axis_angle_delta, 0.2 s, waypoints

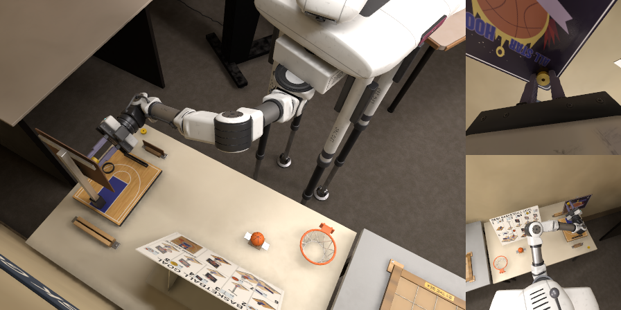R 831 -216 365, 96 28 1, -20 72 -66, 23. Base. Camera 904 382 1220, -37 -35 -86, -72 70 2

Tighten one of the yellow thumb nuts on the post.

position: 0.0 0.0 0.0; rotation: 0.96 0.28 0.02 56.7; gripper: 0.0
base: 0.0 0.0 0.0
